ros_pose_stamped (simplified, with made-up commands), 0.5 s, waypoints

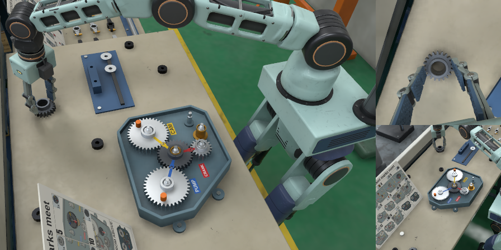R 696 -280 41, 7 -9 -99, -77 -63 0, 56. Base. Camera 605 551 828, -27 -60 -75, -94 34 7
pose: {position: {x: 0.6955, y: -0.2802, z: 0.0413}, orientation: {x: 0.902, y: -0.428, z: 0.052, w: 0.025}}
gripper: {position: 0.0556}
base: {forward: 0.0000, left: 0.0000, turn_left: 0.000}

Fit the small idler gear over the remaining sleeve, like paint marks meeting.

pose: {position: {x: 0.6958, y: -0.2805, z: 0.0390}, orientation: {x: 0.902, y: -0.428, z: 0.053, w: 0.025}}
gripper: {position: 0.0256}
